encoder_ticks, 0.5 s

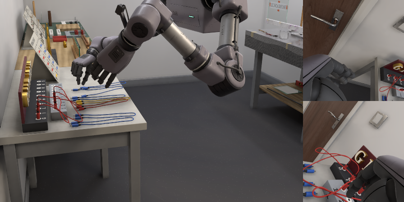R joints -28 51 122 50 -28 -10, 415 -353 132, 31 14 -94, 82 46 34, 10, tips 15 29 124, 22 64 125, 5 43 74, -11 40 66, -27 37 60. L joints 29 38 111 84 -100 69, 498 250 369, -33 -83 -46, -84 3 55, 96, tips 15 12 123, 26 -105 124, 5 -106 125, -16 -106 122, -40 -102 103. Torso joints 586. Base. Camera 904 1316 648, -43 -84 -34, -89 46 0
1732,2623,3432,2615,1734,1938,10,15,29,124,22,64,125,5,43,74,-11,40,66,-27,37,60,2381,2478,3317,3004,907,2831,96,15,12,123,26,-105,124,5,-106,125,-16,-106,122,-40,-102,103,586,0,0,2048

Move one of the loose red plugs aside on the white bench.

1653,2650,3397,3001,1870,1191,11,15,28,124,22,64,125,5,43,74,-11,40,66,-27,38,59,2381,2478,3317,3004,906,2831,96,15,12,123,26,-105,124,5,-106,125,-16,-106,122,-40,-102,103,586,0,0,2048
